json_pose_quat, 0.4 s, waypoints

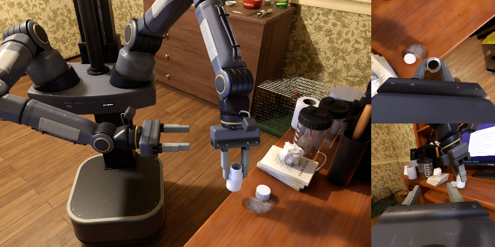R 458 316 102, 9 100 0, 100 -9 0, 70. L 586 429 83, 38 1 -92, 4 -100 0, 36. Camera 1076 260 591, -81 7 -58, 9 100 0
{"right": {"position": [0.458, 0.316, 0.102], "rotation": [0.476, -0.521, -0.478, -0.523], "gripper": 0.070}, "left": {"position": [0.586, 0.429, 0.083], "rotation": [0.004, -0.981, -0.017, -0.194], "gripper": 0.036}}

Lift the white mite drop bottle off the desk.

{"left": {"position": [0.526, 0.401, 0.118], "rotation": [0.003, -0.982, -0.018, -0.187], "gripper": 0.001}}
